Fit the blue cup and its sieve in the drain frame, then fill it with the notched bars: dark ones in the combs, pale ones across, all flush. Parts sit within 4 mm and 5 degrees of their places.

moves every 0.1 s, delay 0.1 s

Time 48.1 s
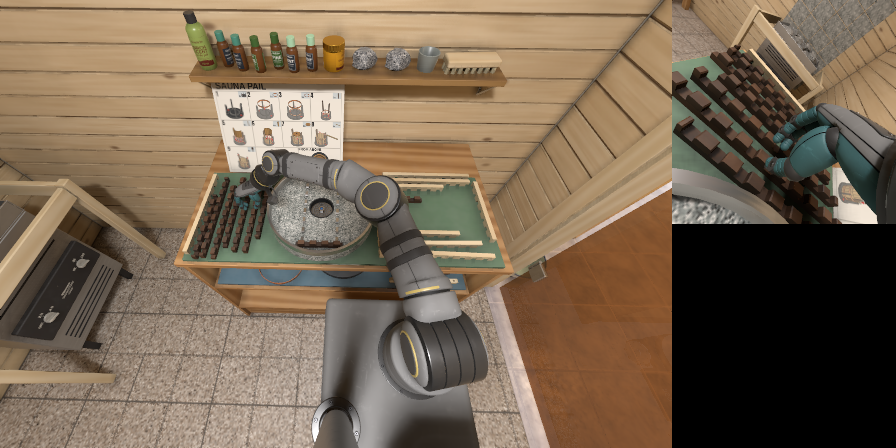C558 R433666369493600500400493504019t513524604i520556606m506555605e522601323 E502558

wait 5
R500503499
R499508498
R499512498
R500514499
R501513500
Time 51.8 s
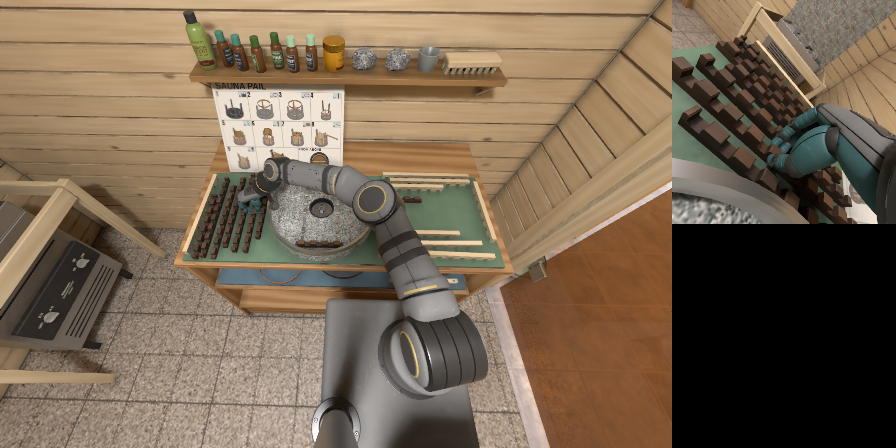C558 R432671368493600501400493504008t512528604i519548605m506549605e521605323 E502558

R502474500500502499500
R504462500500506498500
R514451500499514495500
R526449500499523492500e518440488
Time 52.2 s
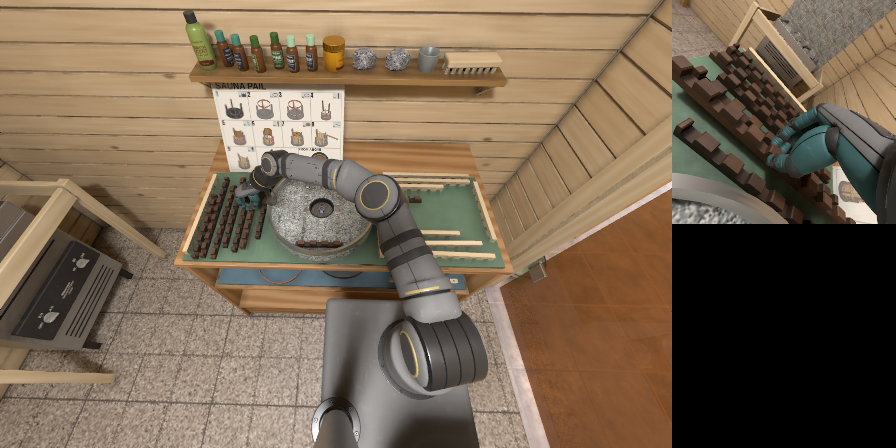C558 R433664368494600501400494507008t512528604i519548605m506549605e522600323 E502558

R538456501498532490500
R545468501497537490500
R547480502496541491500
R547487502496542493500
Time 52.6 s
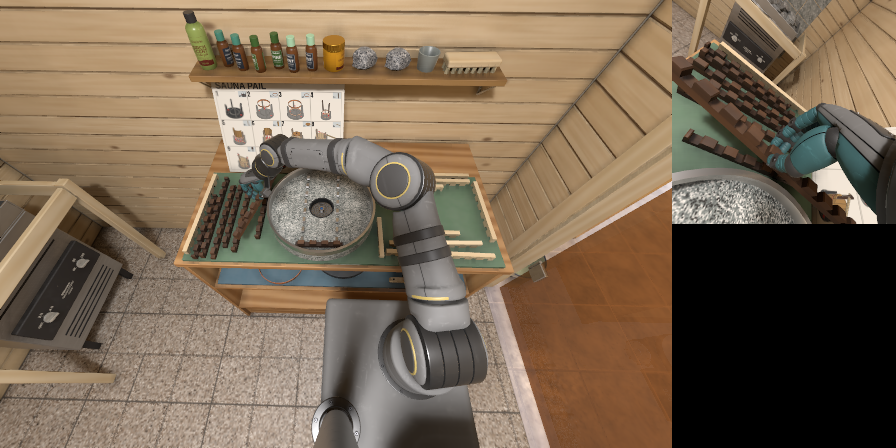C558 R443651368504600499407504538008t512528604i519548605m506549605e527581319 E502558

R547492502497543495500
R546495502499543497500
R547497502501544500500
R547499501504543501500
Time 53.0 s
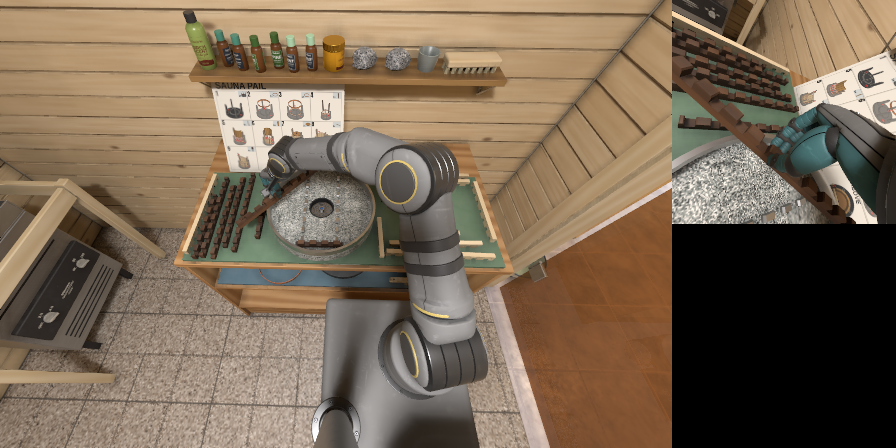C558 R458649368507600493434510574008t512528604i519548605m506549605e527566308 E502558

R547500501506542503500
R546501500508540503500
R544502500509536503500
R541503500509532502500
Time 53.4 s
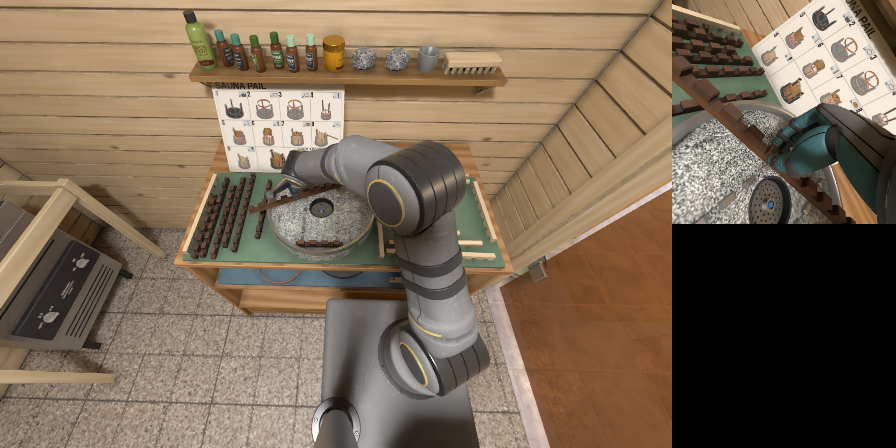C558 R472650369502600497472504596008t512528604i519548605m506549605e521557296 E502558

R536507500508526501500
R530510500507521500500e484500487
R521511500505514499500
R513510500
